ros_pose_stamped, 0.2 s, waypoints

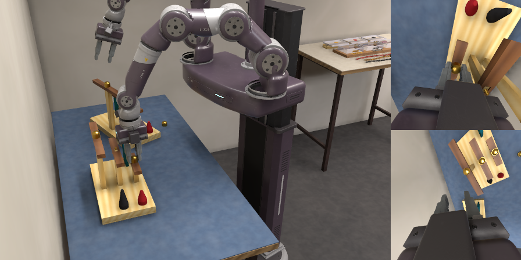R 353 -398 363, 28 -20 -94, -89 31 -33, 40. L 430 -38 123, 0 0 -100, 98 -21 0, 24. Base. Camera 905 1009 845, -50 -72 -48, -82 58 -1
right_pose: {position: {x: 0.3531, y: -0.3980, z: 0.3633}, orientation: {x: -0.562, y: 0.808, z: -0.164, w: 0.058}}
right_gripper: {position: 0.0401}
left_pose: {position: {x: 0.4303, y: -0.0380, z: 0.1232}, orientation: {x: -0.778, y: -0.628, z: 0.001, w: 0.001}}
left_gripper: {position: 0.0239}
base: {forward: 0.0000, left: 0.0000, turn_left: 0.000}

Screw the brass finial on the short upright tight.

right_pose: {position: {x: 0.3530, y: -0.3980, z: 0.3633}, orientation: {x: -0.562, y: 0.809, z: -0.163, w: 0.058}}
left_pose: {position: {x: 0.4308, y: -0.0381, z: 0.1233}, orientation: {x: -0.907, y: -0.421, z: 0.001, w: 0.002}}
left_gripper: {position: 0.0001}
